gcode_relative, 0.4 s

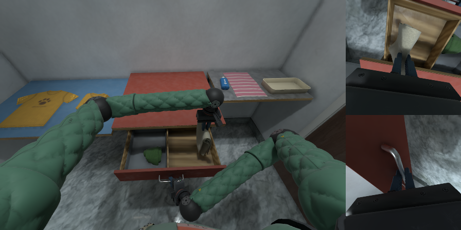R 395 -9 44, 71 34 -61, -65 0 -76, 10. L 588 -205 245, 0 0 -100, 0 100 0, 11. Base. Head -3 45. Camera 145 -6 810, 70 -4 -71, -5 -100 0

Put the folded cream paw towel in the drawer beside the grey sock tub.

T1 G91 G1 X0.0 Y0.0 Z0.0 A0.0 B0.0 C0.0 S0.0
T2 G91 G1 X0.4 Y3.6 Z-27.3 A-1.3 B0.1 C0.2 S6.0
